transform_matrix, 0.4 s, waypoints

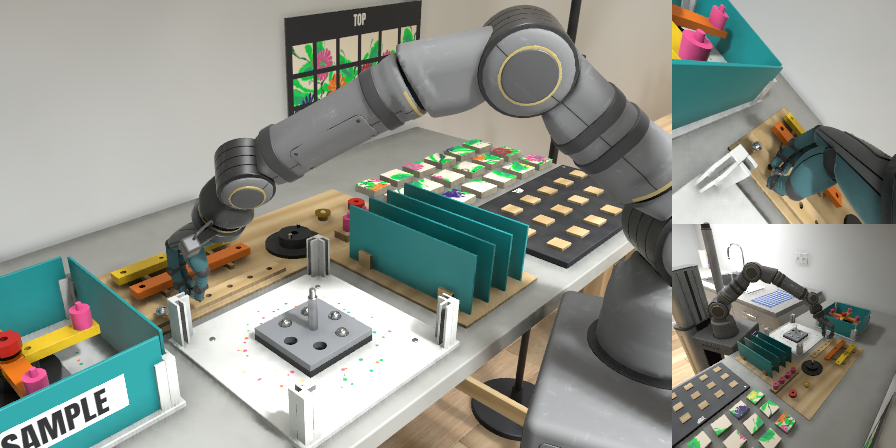R 616 146 35, 0 0 -100, 96 -27 1, 9, tips 12 28 105, 20 48 105, 5 51 105. Base. Camera 133 714 478, 39 -81 -43, -90 -43 0
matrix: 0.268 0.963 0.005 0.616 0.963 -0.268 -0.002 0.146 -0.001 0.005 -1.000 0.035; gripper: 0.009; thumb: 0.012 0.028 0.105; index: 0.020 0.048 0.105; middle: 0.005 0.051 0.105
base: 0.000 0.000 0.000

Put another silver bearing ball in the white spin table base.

matrix: 0.267 0.964 0.003 0.534 0.964 -0.267 -0.003 0.157 -0.002 0.004 -1.000 0.057; gripper: 0.000; thumb: 0.013 0.034 0.103; index: 0.019 0.046 0.104; middle: 0.005 0.048 0.104
